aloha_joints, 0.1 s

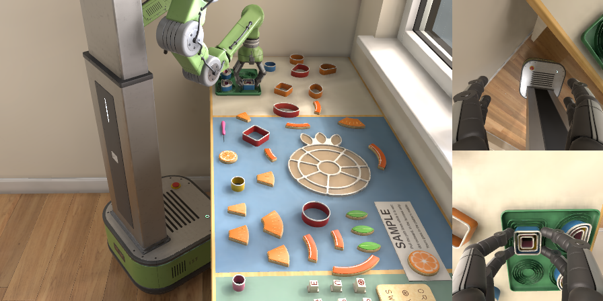R joints -18 -37 60 89 121 146 -6, 360 -107 35, 0 0 -100, -82 58 1, 42, tips 18 -29 146, 18 29 146, -18 29 146, -18 -29 146. L joints -4 -62 55 121 119 149 -141, 239 186 67, 0 0 -100, 11 -99 0, 126, tips 18 74 147, 18 -74 147, -18 -74 147, -18 74 147. Torso joints 695. Base. Camera -647 -1241 825, 50 63 -60, 79 -61 2
[-0.069, -1.088, 0.955, 2.110, 2.075, 2.608, -2.456, 1.00, 0.018, 0.074, 0.147, 0.018, -0.074, 0.147, -0.018, -0.074, 0.147, -0.018, 0.074, 0.147, -0.310, -0.648, 1.053, 1.547, 2.119, 2.556, -0.102, 0.33, 0.018, -0.029, 0.146, 0.018, 0.029, 0.146, -0.018, 0.029, 0.146, -0.018, -0.029, 0.146, 0.695, 0.000, 0.000, 0.000]

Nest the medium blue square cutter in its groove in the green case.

[-0.070, -1.087, 0.955, 2.110, 2.075, 2.608, -2.456, 1.00, 0.018, 0.074, 0.147, 0.018, -0.074, 0.147, -0.018, -0.074, 0.147, -0.018, 0.074, 0.147, -0.309, -0.644, 1.045, 1.550, 2.124, 2.549, -0.097, 0.30, 0.018, -0.028, 0.146, 0.018, 0.027, 0.146, -0.018, 0.027, 0.146, -0.018, -0.027, 0.146, 0.695, 0.000, 0.000, 0.000]
